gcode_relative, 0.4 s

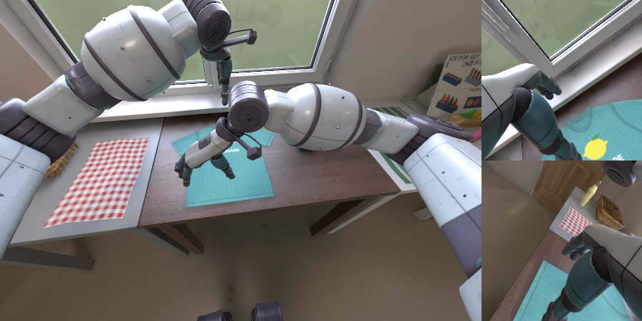R 503 49 142, 1 0 -100, 0 100 0, 117, tips 21 -10 153, 30 127 154, 6 128 154. L 792 -31 262, 0 0 -100, -100 8 0, 117, tips 22 9 153, 30 -127 154, 6 -128 154. Base. Head -8 52. Camera 228 -11 562, 61 -9 -79, -14 -99 0

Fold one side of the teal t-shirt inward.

T1 G91 G1 X0.2 Y2.9 Z-7.4 A0.0 B0.0 C0.0 S112.1
T1 M100 (thumb) 0.1 2.6 0.1
T1 M100 (index) -0.1 -0.8 -1.1
T1 M100 (middle) 0.0 -0.2 0.0
T2 G91 G1 X9.6 Y12.6 Z-21.3 A-0.2 B0.1 C-10.2 S112.9
T2 M100 (thumb) 0.2 -2.6 -0.3
T2 M100 (index) -0.1 2.8 -0.1
